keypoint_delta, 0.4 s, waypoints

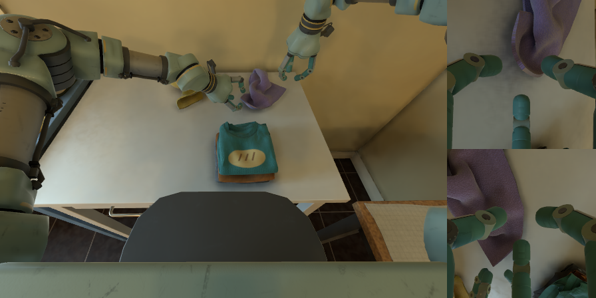R 225 346 554, 0 98 18, 0 18 -98, 31, tips 0 -24 146, 20 12 146, -20 12 146. L 51 425 532, 61 67 42, 55 -74 38, 41, tips 0 29 146, 25 -14 146, -25 -14 146. Base. Head 0 54. Camera 1286, 0 82 58, 100 0 0

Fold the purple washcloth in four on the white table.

R500500500500499505500501496t500499500i500500500m500500500 L527521519502497501498504498i500500500m499500500 B500500500 E500499
